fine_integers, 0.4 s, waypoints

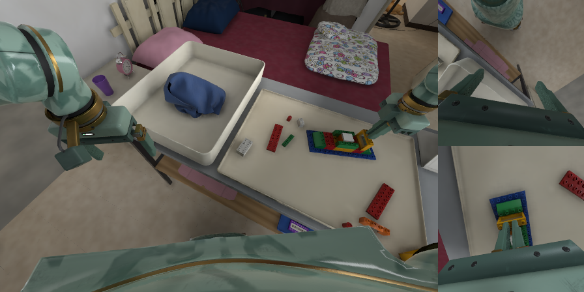R 424 -532 86, -1 0 -100, -97 23 1, 7. L 358 192 194, 0 0 -100, 0 100 0, 110. Base. Camera 170 -6 511, 51 -4 -86, -8 -100 0
42449,-53152,8624,19456,-24579,-35,659,35768,19226,19424,1,-31397,-8,11000,0,0,0

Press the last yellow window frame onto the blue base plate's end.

42466,-52953,9424,19535,-24686,6,830,35805,19255,19462,8,-31410,-2,11000,9,-53,-7
